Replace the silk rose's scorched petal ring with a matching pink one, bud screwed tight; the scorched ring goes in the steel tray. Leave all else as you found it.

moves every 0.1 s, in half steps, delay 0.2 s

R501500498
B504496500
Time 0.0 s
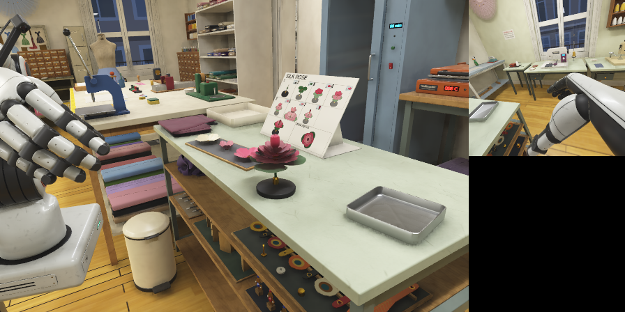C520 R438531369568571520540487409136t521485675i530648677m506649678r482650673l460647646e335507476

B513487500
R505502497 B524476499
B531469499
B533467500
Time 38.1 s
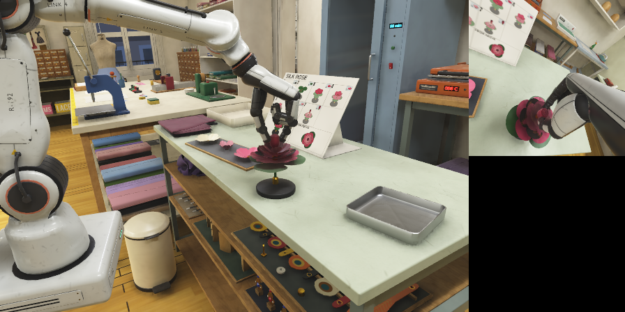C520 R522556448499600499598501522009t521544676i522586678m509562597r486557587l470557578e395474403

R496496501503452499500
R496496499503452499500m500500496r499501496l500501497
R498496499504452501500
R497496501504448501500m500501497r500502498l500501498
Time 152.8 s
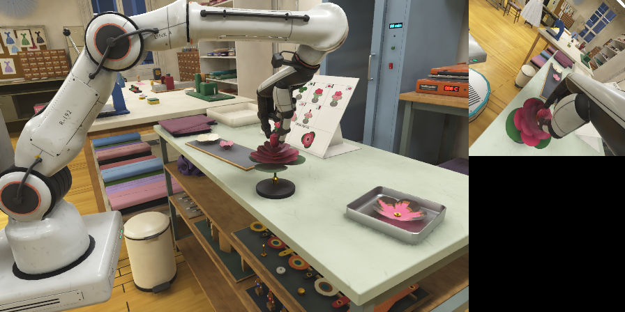C520 R521555449498600504442496582012t521543676i522590678m509561605r486557593l469556584e444495408

R496500499499500502500i500495500
R498498499499514502500t500502500i500497499
R499498497497532501500t501507499i501494498m500500497r500501497l501500498
R499498497497552501500t501511498i501492497m500499495r500500496l501501496
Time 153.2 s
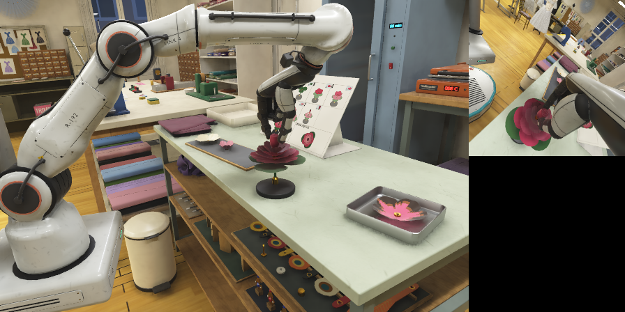C520 R521555449496600503443496582011t521542676i522587678m509561605r486557593l469556584e444496408

R499498497497568501500t501509498m500500495r500500496
R497498497497580501500t501509498i501491498m500500495r500500496l501501496
R497498497498586499500t502509498m500500495r500500496l501501497
R497498497498588499500m500500496r500501496l500501497
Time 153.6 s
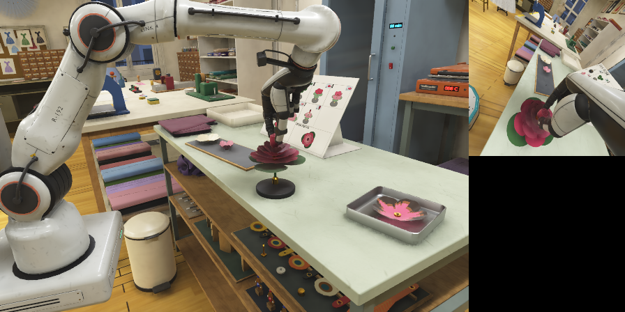C520 R521555449494600502487498599008t520544676i522586678m509562600r486557588l470557580e432486405

R497500497496582499500m500500496r500501496l500501497
R496500499497578497500m500500496r499501496l500501497
R496500499497572497500m500500496r499501496l500501497
R496500499496566499500m500501496l500501497
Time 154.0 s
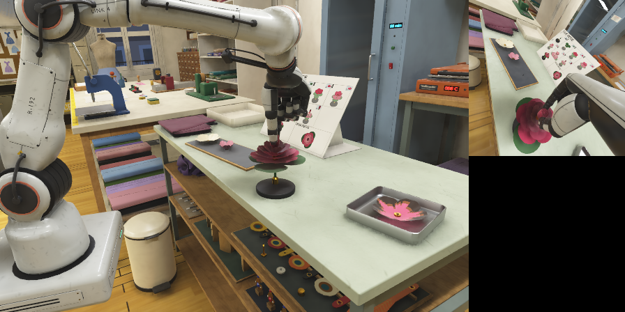C520 R521555449494600503548500587008t520544676i522586678m510562594r486558583l470558576e412477403

R496500499496562499500r500502498
R494500498496556499500m500502498r500502498
R494502498496552499500
R496502499494552500500
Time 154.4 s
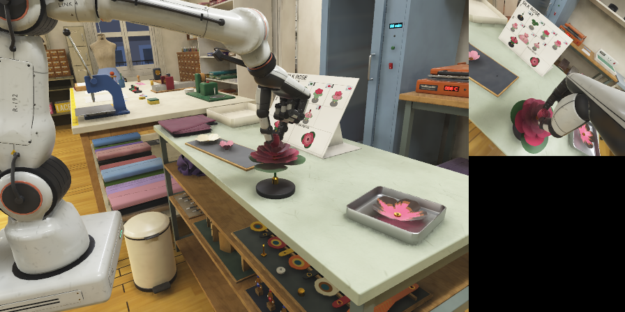C520 R521555449495600504583502556009t520544676i522586678m510563590r486560580l469559573e400474403

R496502499494550500500
R496502501496550501500
R496502501496550501500
R496502499495554503500
